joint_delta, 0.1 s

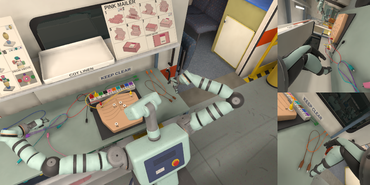R joints 77 137 -26 133 -86 71 -159, 439 -315 141, 0 0 -100, 100 0 0, 81, tips 13 -10 103, 18 89 104, 3 90 105. L joints 131 108 -107 54 -49 112 33, 542 534 145, 49 -28 -83, -11 92 -37, 16, tips 13 -19 104, 13 -60 105, 5 -36 62. Torso joints 57. Base. Camera -226 263 1096, 58 -27 -76, -44 -90 -2

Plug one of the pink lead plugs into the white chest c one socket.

R499500501500500500500500 L477528500502459525319501t500500500i500500500m500500500 B500500500
